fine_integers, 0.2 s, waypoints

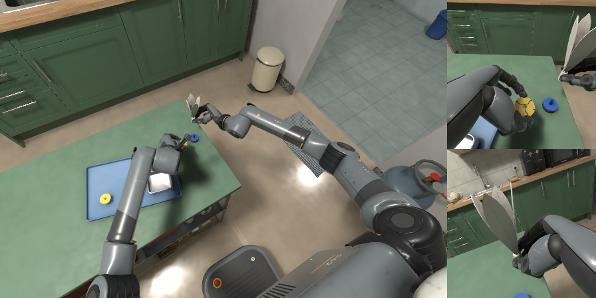R 754 -84 86, 41 71 -57, 89 -46 6, 6, tips 17 35 123, 25 59 126, 6 57 124, -14 43 57. L 665 21 84, 12 -57 -81, -93 -36 11, 19, tips 16 -22 123, 26 -70 124, 6 -45 63, -14 -42 57. Base. Camera 230 133 834, 39 -29 -87, -50 -87 6
75389,-8430,8650,-20764,-13153,-11307,645,1681,3506,12328,2458,5926,12558,560,5677,12448,-1359,4321,5666,66536,2111,8437,22060,-14589,6058,1927,1620,-2186,12317,2563,-6998,12422,560,-4529,6349,-1351,-4242,5678,0,0,0

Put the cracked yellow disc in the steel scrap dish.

75351,-8406,8573,-20676,-13282,-11243,0,2242,6420,11085,2257,3913,11730,560,4323,11699,-1350,4330,5669,61590,9563,8437,25296,-14156,3976,476,1855,-3371,12106,2467,-5845,12142,560,-4537,6350,-1328,-4169,5721,-4,-2,7
